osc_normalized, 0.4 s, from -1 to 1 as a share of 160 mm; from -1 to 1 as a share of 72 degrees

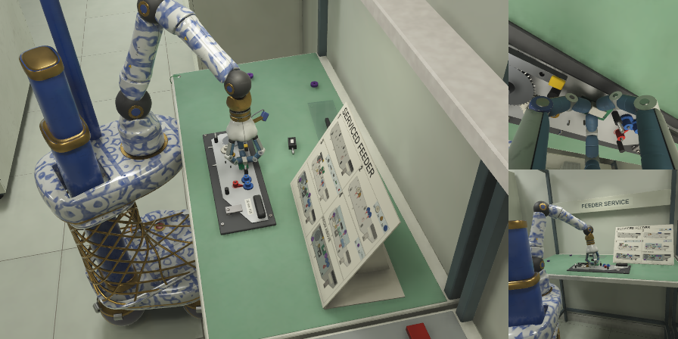R 236 -363 20, -8 -11 -99, -35 -93 13, 12, tips 0 -13 130, 13 6 132, -13 5 132. Base. Camera -354 -1441 1093, 37 64 -67, 83 -55 -7

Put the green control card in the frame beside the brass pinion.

[0.000, 0.000, 0.013, -0.006, -0.011, 0.000, 1.00, 0.000, 0.000, 0.000, 0.000, 0.000, 0.000, 0.000, 0.000, 0.000, 0.000, 0.000, 0.000]
